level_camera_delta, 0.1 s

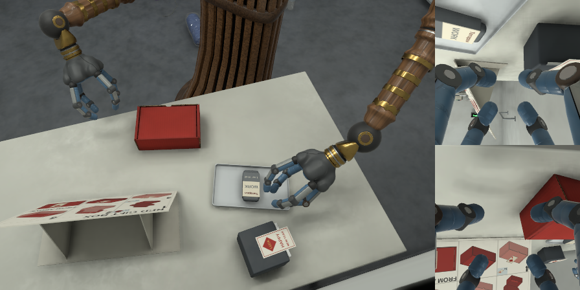R -378 872 637, 36 80 -48, 82 -52 -24, 85, tips 0 -53 178, 52 0 179, 0 52 179, -53 0 179. L 173 866 322, -74 59 -34, 67 57 -47, 46, tips 0 33 179, 33 0 179, 0 -33 179, -33 0 179. Base. Camera 992, 0 87 49, 100 0 0

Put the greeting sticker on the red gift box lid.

R500500500500500500501t500500500i500500500m500500500r500500500 L546494478500505501501t500500500i501500500m500500500r500500500 B500500500
